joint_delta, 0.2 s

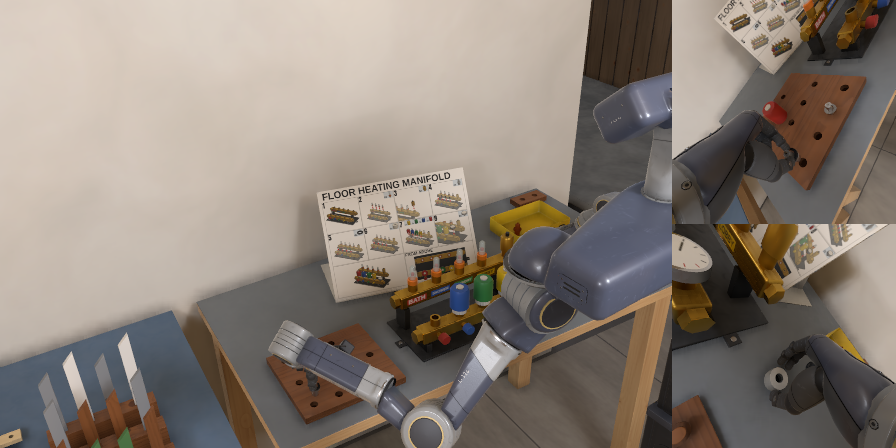R joints 72 72 -110 79 88 -32 -21, 518 -342 13, 0 0 -100, 91 43 0, 40, tips 14 19 124, 24 75 126, 6 74 125, -10 40 66, -22 39 60. L joints 75 45 -49 71 66 -84 -62, 467 458 67, 1 -1 -100, -82 57 -1, 2, tips 15 -34 124, 16 -58 126, 6 -45 63, -11 -43 56, -22 -42 51. Torso joints 634. Base. Camera -565 955 1129, 75 -42 -51, -53 -85 -7

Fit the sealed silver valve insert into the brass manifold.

R498482497484497508485500t500500500l500500500 L511499498591515473574498t501491497i501509497m500500500r500500500l500500500 B500500500
